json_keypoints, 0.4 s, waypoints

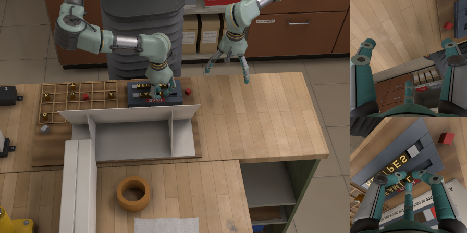R 440 11 896, -1 5 -100, 95 31 1, 16, tips 0 -15 146, 13 9 147, -15 9 146. L 443 261 990, 0 0 -100, 0 -100 0, 142, tips 0 82 147, 71 -41 147, -71 -41 147. Base. Camera 1572 -190 2214, -60 14 -78, 19 98 2
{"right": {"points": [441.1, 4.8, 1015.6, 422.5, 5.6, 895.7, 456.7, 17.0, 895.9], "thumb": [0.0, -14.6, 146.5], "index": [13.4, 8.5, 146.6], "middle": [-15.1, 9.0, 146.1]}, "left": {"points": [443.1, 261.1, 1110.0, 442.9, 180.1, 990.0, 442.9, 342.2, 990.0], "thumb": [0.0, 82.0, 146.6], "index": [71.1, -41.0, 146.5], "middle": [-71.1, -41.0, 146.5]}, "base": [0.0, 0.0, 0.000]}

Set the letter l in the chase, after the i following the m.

{"right": {"points": [440.7, 2.9, 1015.6, 419.7, 2.6, 895.7, 458.8, 16.0, 895.9], "thumb": [0.0, -18.3, 146.6], "index": [16.3, 9.4, 147.0], "middle": [-18.0, 10.4, 146.2]}, "left": {"points": [443.4, 260.7, 1109.9, 443.2, 179.8, 989.8, 443.2, 341.9, 990.0]}, "base": [-0.2, 0.0, 0.000]}
